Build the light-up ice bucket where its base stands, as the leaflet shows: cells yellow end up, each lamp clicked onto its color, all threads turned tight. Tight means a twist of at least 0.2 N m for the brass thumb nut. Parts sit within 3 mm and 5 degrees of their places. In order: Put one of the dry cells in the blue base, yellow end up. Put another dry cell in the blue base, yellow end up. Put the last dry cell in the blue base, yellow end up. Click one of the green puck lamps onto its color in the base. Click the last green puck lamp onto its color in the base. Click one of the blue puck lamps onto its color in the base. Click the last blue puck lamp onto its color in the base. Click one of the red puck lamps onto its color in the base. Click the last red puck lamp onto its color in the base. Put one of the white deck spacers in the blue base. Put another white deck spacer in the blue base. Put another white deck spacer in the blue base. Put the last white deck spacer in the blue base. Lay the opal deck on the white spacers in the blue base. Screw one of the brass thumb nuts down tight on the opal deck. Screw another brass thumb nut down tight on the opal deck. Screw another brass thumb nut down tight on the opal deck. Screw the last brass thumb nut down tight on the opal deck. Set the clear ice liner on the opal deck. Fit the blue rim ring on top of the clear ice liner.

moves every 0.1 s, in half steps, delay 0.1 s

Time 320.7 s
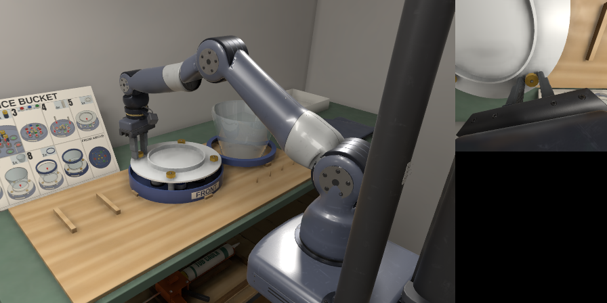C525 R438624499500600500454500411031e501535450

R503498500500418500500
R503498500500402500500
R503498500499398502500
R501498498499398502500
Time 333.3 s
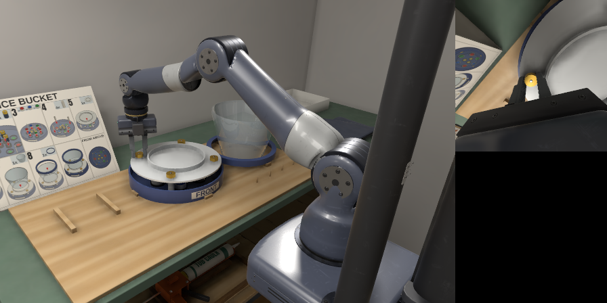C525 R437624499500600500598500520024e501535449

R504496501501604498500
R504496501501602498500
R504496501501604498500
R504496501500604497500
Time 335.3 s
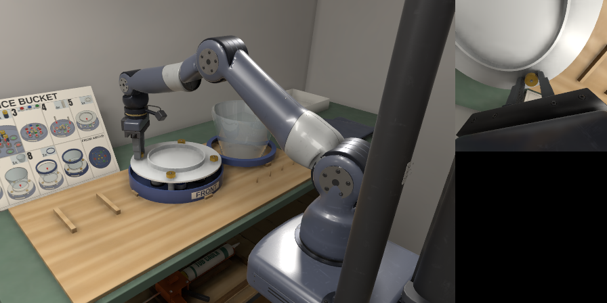C525 R438624499501600500504500400031e501535449

R501498498499396502500
R501498498499400502500
R503498500500398500500
R503498500500396500500
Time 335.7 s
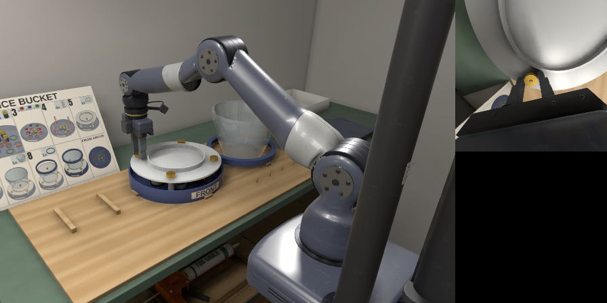C525 R438624499501600500573500431031e501535449

R503498500499396502500
R503498502499396502500
R503498500500400500500
R501500498500400500500
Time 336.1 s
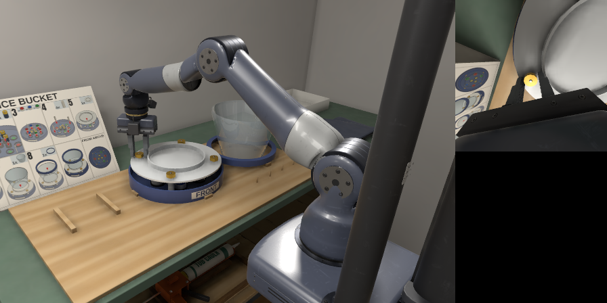C525 R438624499500600500600500504031e501535449

R503498500500398500500
R504498501499398502500
R503498500499398502500
R503498500500398500500
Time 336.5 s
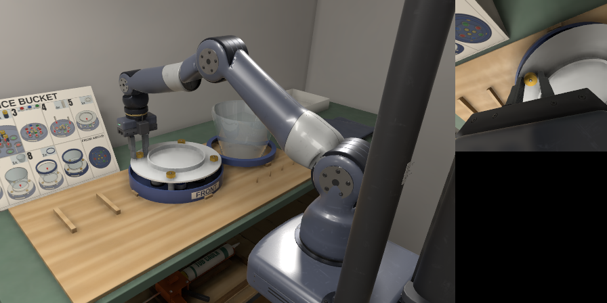C525 R438624499500600500569500573031e501535449

R501498498500398500500
R501498498499398502500
R503498500499396502500
R503498500502396501500
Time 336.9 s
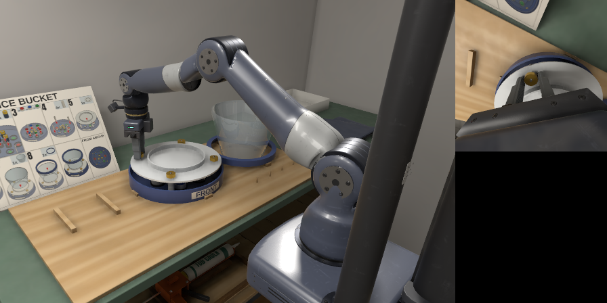C525 R438624498500600500498500600031e501535450

R503498500502398501500
R503498500500398500500
R502498501500398500500
R501498498499398502500
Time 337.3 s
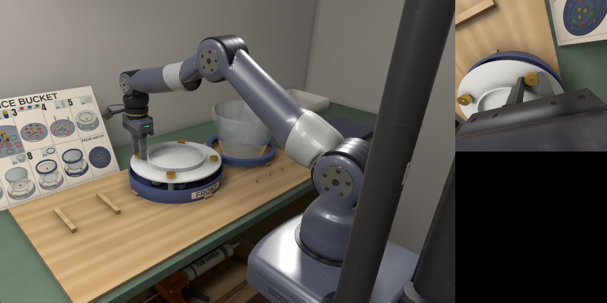C525 R438624499500600500427500569031e501535449

R501498498499396502500
R504498501500398500500
R504498501500400500500
R501498498499396502500
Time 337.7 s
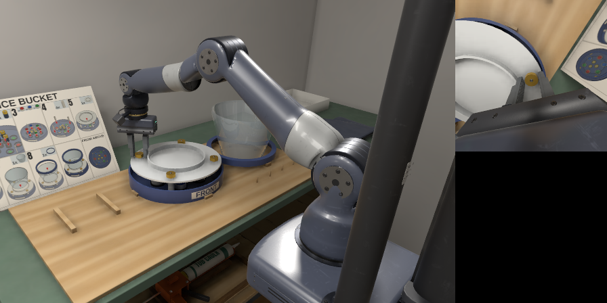C525 R438624499501600500400501498031e501535450

R502498501500404503469
R503498502502436501500
R503498500500470500500
hold
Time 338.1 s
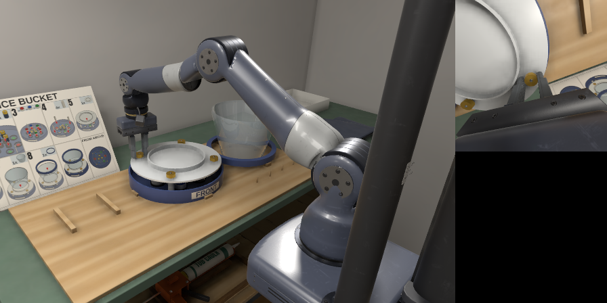C525 R437624498500600500424500435026e501535450

R504498501500498500500
hold
hold
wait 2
R503498500500542500500
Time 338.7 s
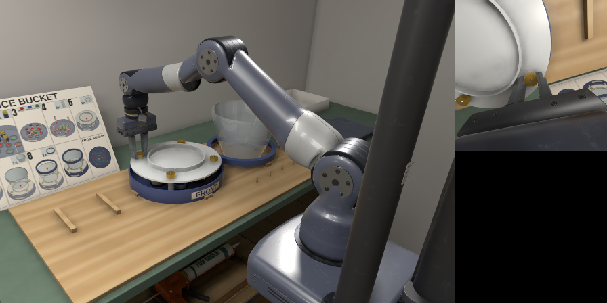C525 R437624498500600500426500433026e501535450

R503498500500584500500
R504498501500598500500
R504498501501598498500
R504498501501598498500
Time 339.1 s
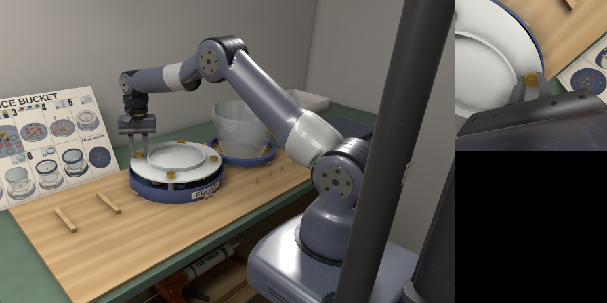C525 R437624498500600500400500495026e501535450

R504498501501598498500
R504498501500598497500
R504498501500598497500
R504498501500598497500
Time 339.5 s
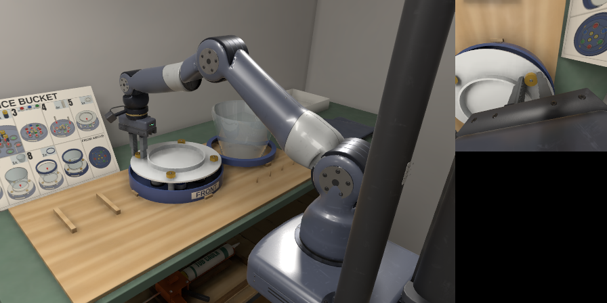C525 R437624498500600500418500557026e501535450

R504498501501596498500
R504498501500600497500
R504498501500598497500
R504498501500598500500
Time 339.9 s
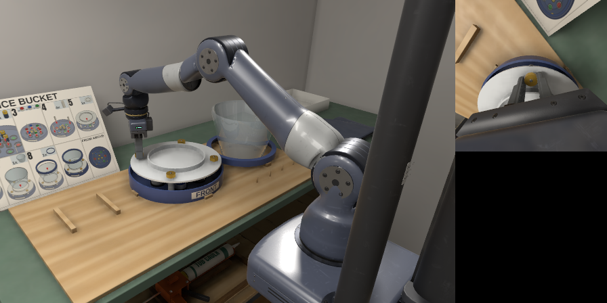C525 R437624499500600500478500598026e501535449

R504498501500598500500
R504498501500598500500
R504498501500598497500
R504498501500600497500
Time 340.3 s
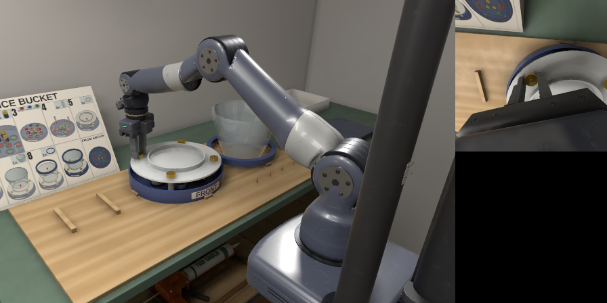C525 R437624499500600501551500586026e501535449

R504498501500594500500
R504498501500578500500
R504498501501560498500
R504498501501554498500
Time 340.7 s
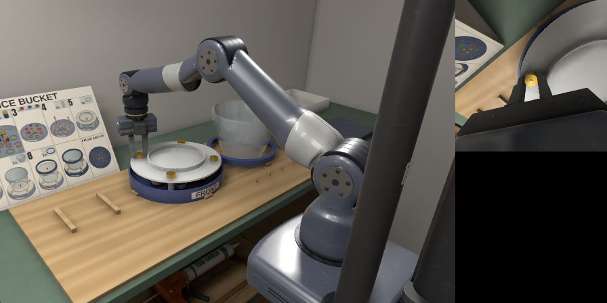C525 R437624499500600500592500539026e501535450

R504498501501552498500
R504498501501550498500
R504498501501550498500
R504498501501552498500
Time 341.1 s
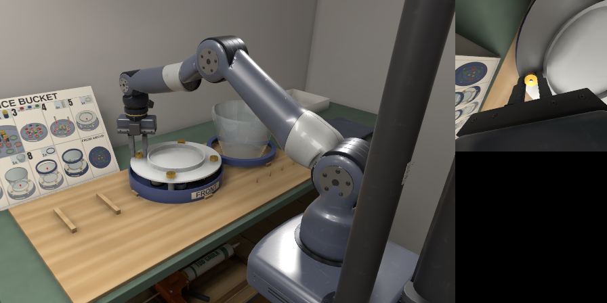C525 R437624499500600500600500500026e501535449

R504498501501552498500
R504498501501550498500
R504498501500550497500
R504498501500552497500
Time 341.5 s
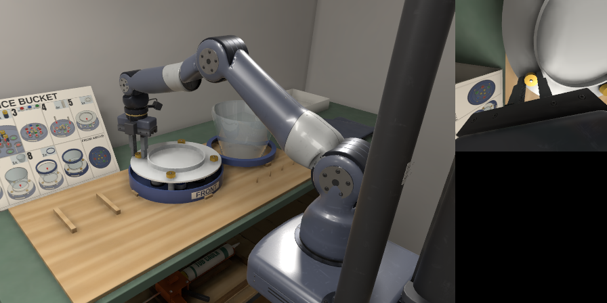C525 R437624499500600500592500462026e501535449

R504498501501552498500
R503496500501552498500
R503496500501550498500
R503496500500550500500
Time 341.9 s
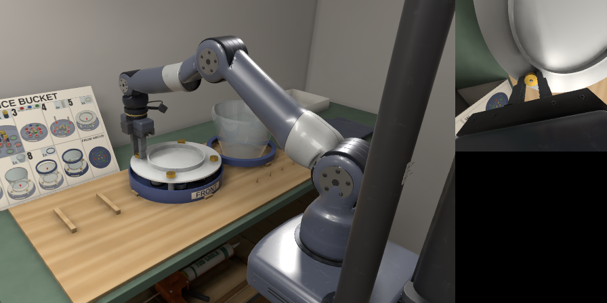C525 R438624499501600501571500429026e501535449

R504498498500548500500
R503498500500538500500
R501498498500524500500
R501498498500518500500
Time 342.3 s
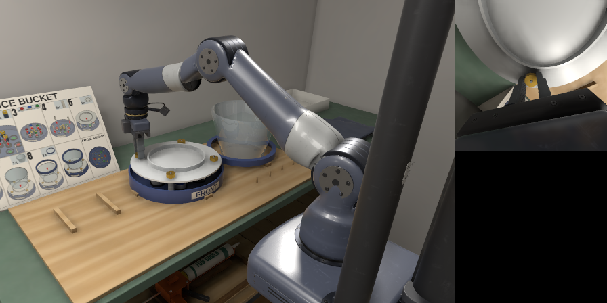C525 R438624499501600501545500411024e501535449

R503498500500518500500
R503498500500520500500
R503498500500520500500
R501498498500520500500
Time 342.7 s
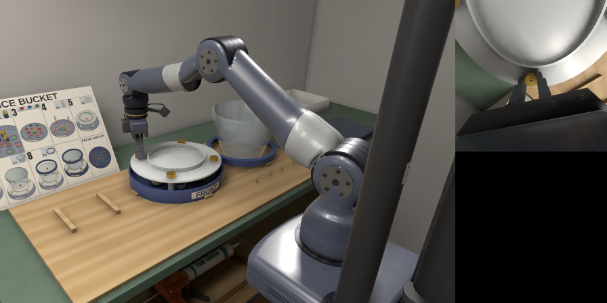C525 R438624499501600501534500406024e501535449

R501498498500520500500
R503498500500500500500
hold
hold
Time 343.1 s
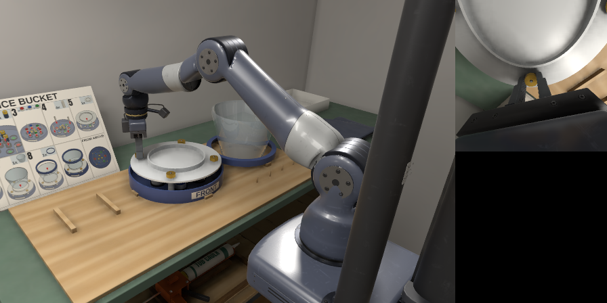C525 R438624499501600501528500404024e501535449

hold
hold
R503498500500498500510
R503498500500498500508
hold
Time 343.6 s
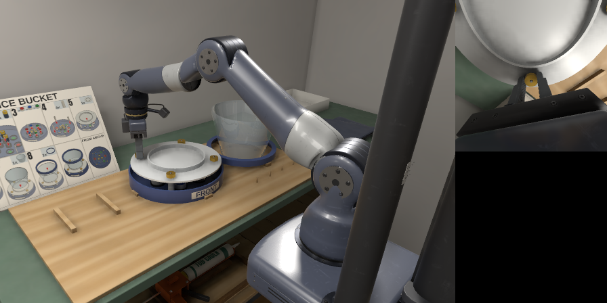C525 R438624499501600501528500404030e501535449

hold
hold
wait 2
R501490498
R503474500
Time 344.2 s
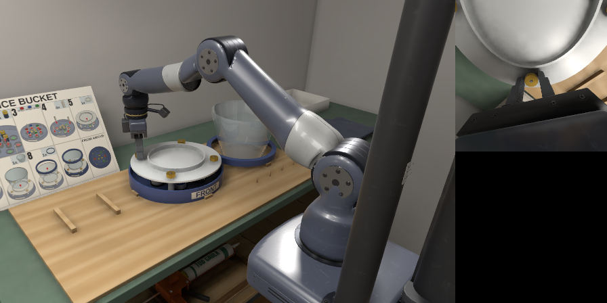C525 R438624499501600500529500404032e501535449

R517456508500486500500
R539440518498464496495
R561440529498444493500
R577448537496430492500
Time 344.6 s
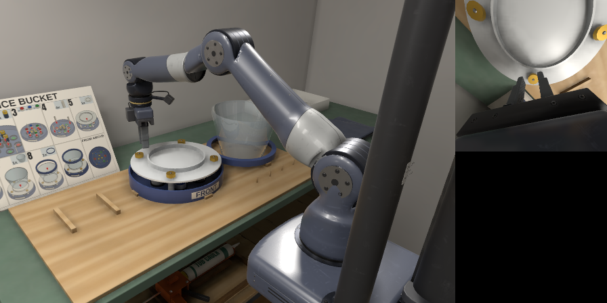C525 R443613501503600500546499411027e504531449

R587454542497420490500
R585458543497418490500
R590458544497416490500
R590458544497418490500
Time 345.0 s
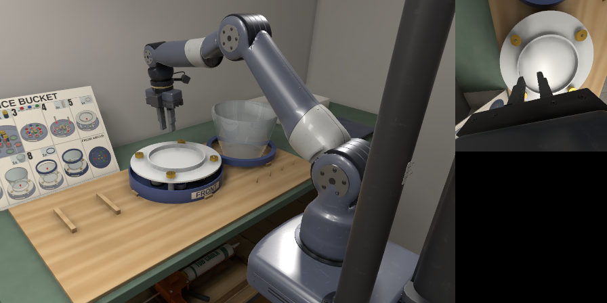C525 R461604511510600502588492453027e512523451

R587456545497418490500
R584458545496418489500
R584458545499418489500
R585458543499418489500
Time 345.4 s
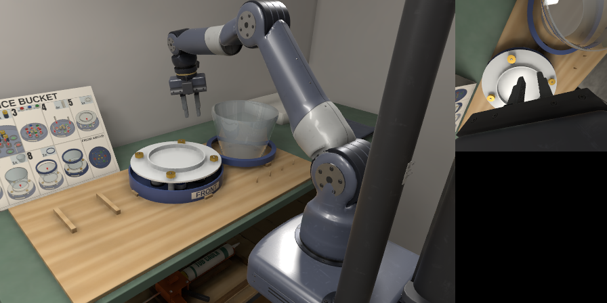C525 R480595521515599507598485514027e522516452

R579462538497422490500
R570470537497430490500
R550484526498450493500
R531500516500472497500
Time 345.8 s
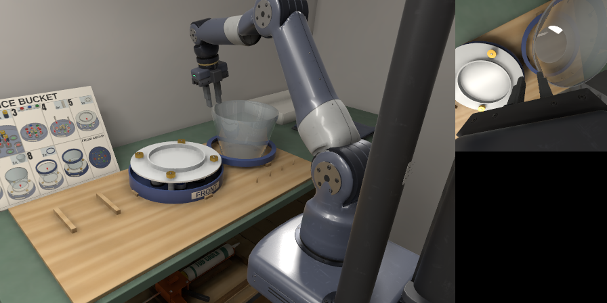C525 R496587529516598514575479563027e531510451

R514506505501488498500
hold
R501500498
R501500498500500500500
hold
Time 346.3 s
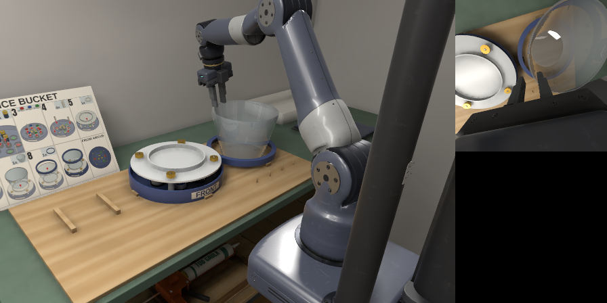C525 R499588531516598515569478569027e533510452

hold
hold
R504514501
R506532502
R509548505
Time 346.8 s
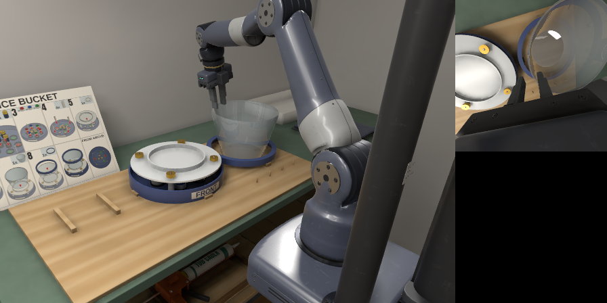C525 R499591531516598515569478569027e533510452

R512558504502502501500
R511562506
R511560506
R509544505
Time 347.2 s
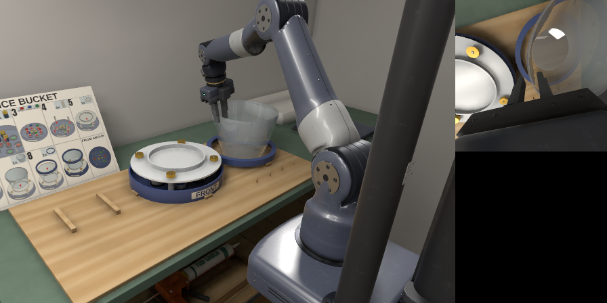C525 R501604532516598515569478569027e532513455

R508530503
R504514501
R503504500
hold
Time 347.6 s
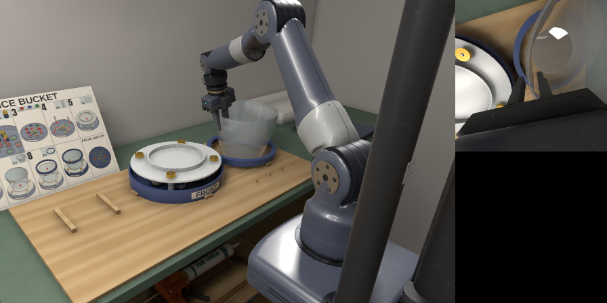C525 R502610533516598515569478569027e532515458

R501498498500500500473
hold
hold
hold
hold
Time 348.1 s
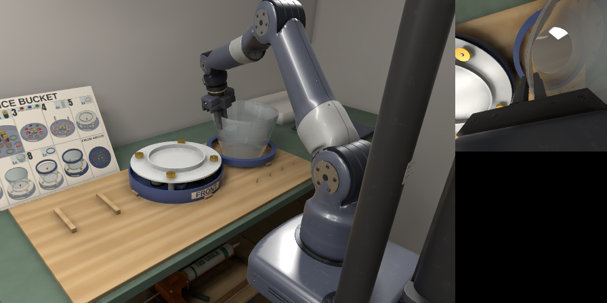C525 R502610533516598515569478569009e531515458

hold
R503498500500500500500
hold
hold
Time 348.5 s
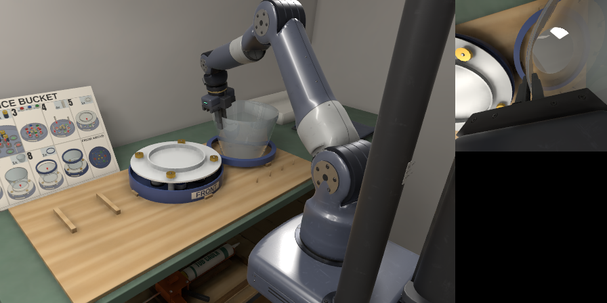C525 R502610533515598514570479569007e532515458

hold
R503482500
R501464498
R500434497
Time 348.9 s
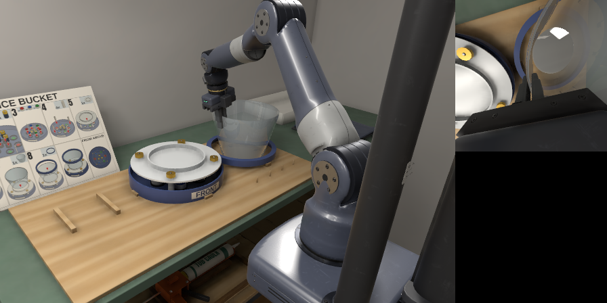C525 R502608533514598514570480569006e532515458

R495414494
R482414481
R467426464
R451450449
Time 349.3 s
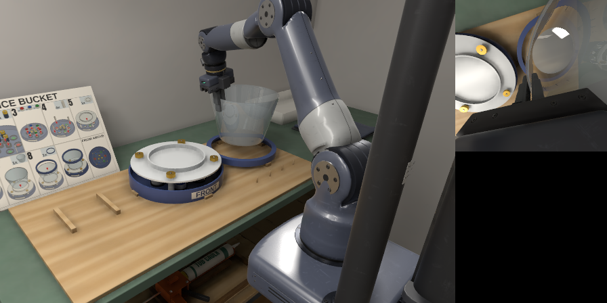C525 R499592530515598514570480569006e533511453

R443470440
R439484435502500497500
R437490434
R439492435
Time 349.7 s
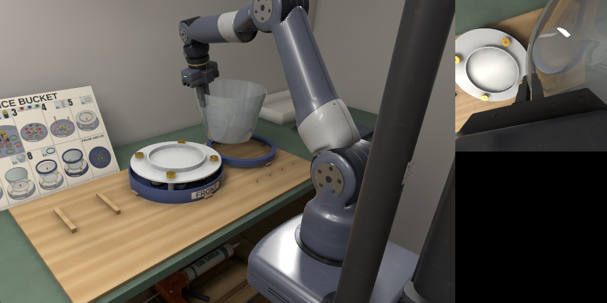C525 R486586517515598514570479568006e529507445

R439492435504498498500
R439492435
R437492434502500497500
R438494437
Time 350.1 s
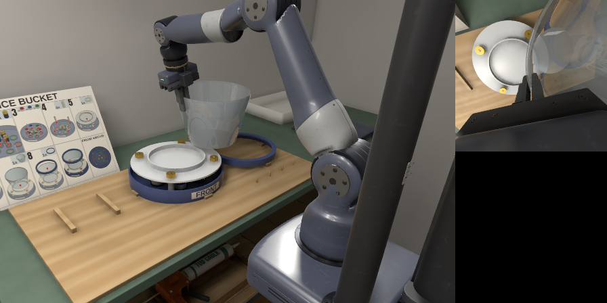C525 R471585503515598515570478569007e524506439

R438494437
R438492437504500498500
R439492435
R443496440
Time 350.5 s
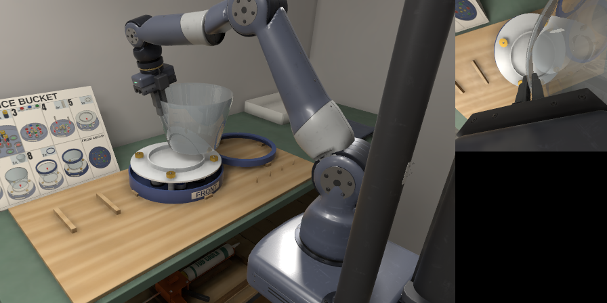C525 R457584489516597516570477568007e517508434

R452502448
R469506465
R486510482
R498504496
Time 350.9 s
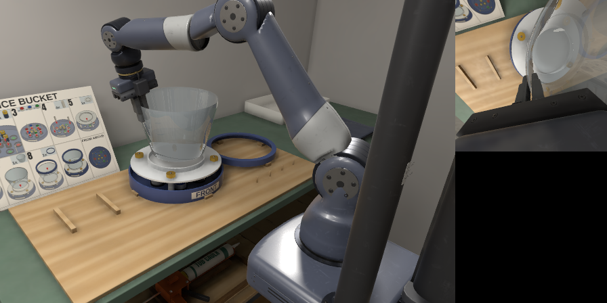C525 R447586479516597516570477568007e511510430

R503500500502498497500
R504496501504498495500
hold
hold
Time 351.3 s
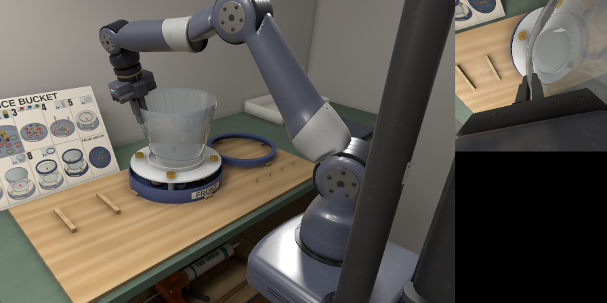C525 R447587479517597516569476568007e510511430

R503496500504500498500
hold
hold
hold
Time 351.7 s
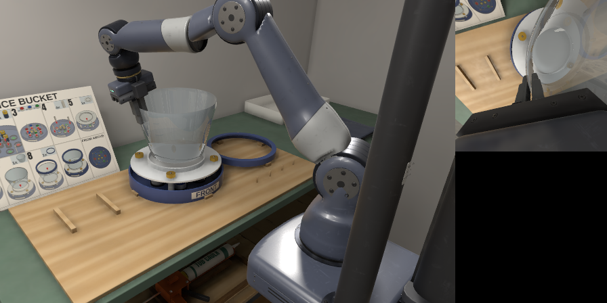C525 R447587479517597517569476568007e510511429

hold
hold
R504496501
R506496502
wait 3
R503494500501500498500
R501490498499500502500
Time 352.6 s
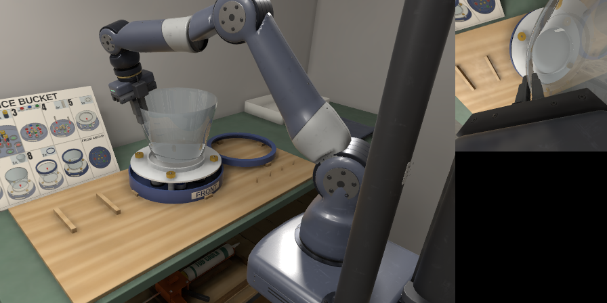C525 R447587479517597517569476568007e510511429

R501490498499500502500
R503492500500500500500
R503498500
R503504500
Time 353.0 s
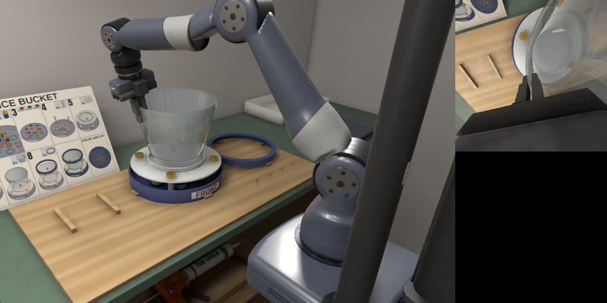C525 R447586479515598515569479569007e511511430

R503506500
R504506501
R504506501
R504508501
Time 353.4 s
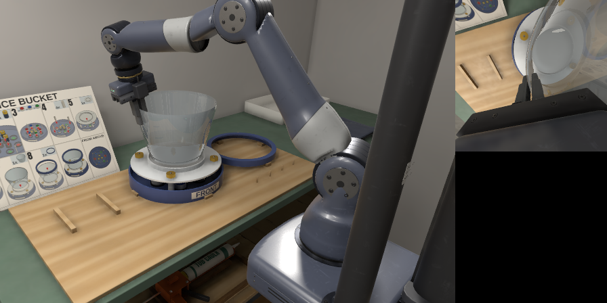C525 R446588479515598515569479569007e511511430

R503508500
R504508498
R504506498
R504506501
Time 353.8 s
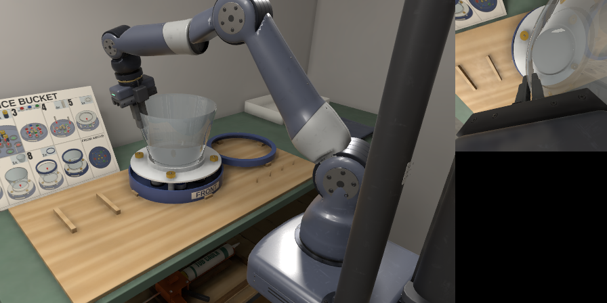C525 R446591479515598515569479569007e510511430

R504508501
R503504500
R503498500
hold
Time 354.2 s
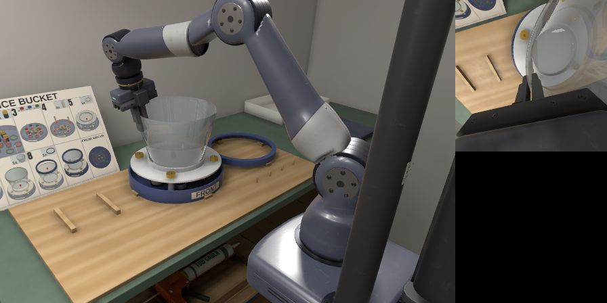C525 R447593479515598515569479569007e510512430

hold
R504498501500500500516
hold
hold
R501496498
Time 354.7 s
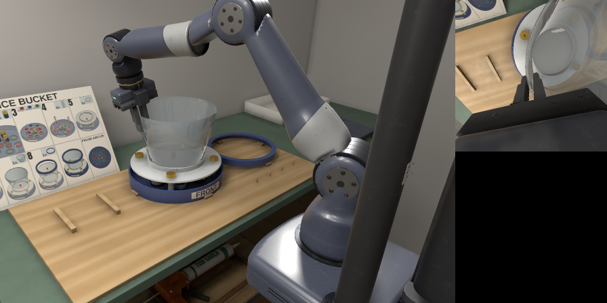C525 R447593479515598514570479569016e510512431

R500482497
R496464495
R495436491
R493416489
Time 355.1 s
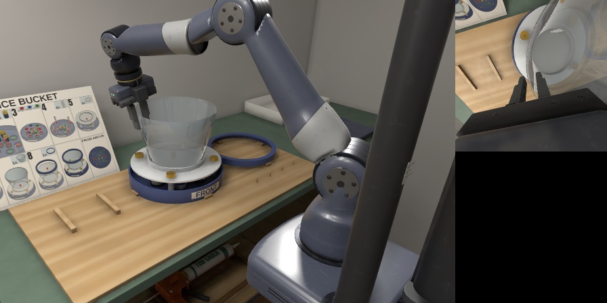C525 R446587478515598515569479569023e510511429

R501416493499498502500
R515430504499496502500
R546458523497488500500
R572486538494478501516
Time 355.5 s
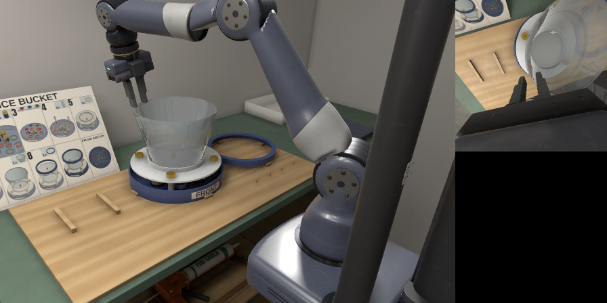C525 R446572477514598515569480570023e512509428

R586504546493472502500
R592510548493472502500
R592512548493472502500
R592512548493472502500
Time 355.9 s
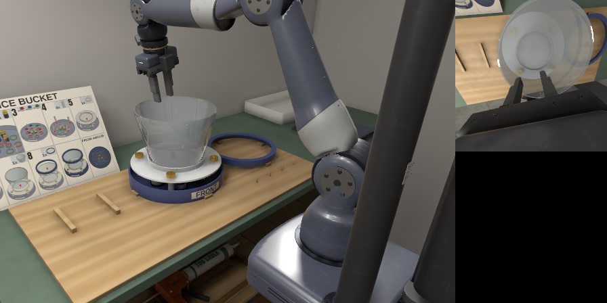C525 R463572487511599512554484583039e525501430

R592512548493472502500
R590512547493470502500
R593512549495470504500
R593512549495472504500
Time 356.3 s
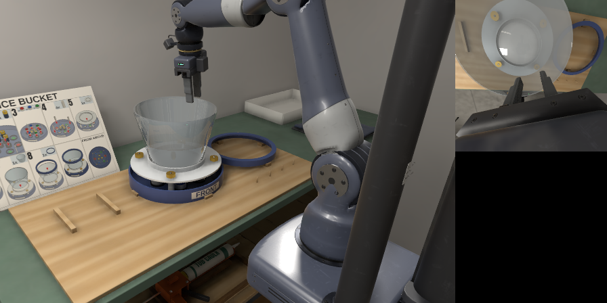C525 R483575498506599509535490593039e536497431

R590512547493472502500
R588514546494470501500
R590514547494470501500
R590516547493472502500
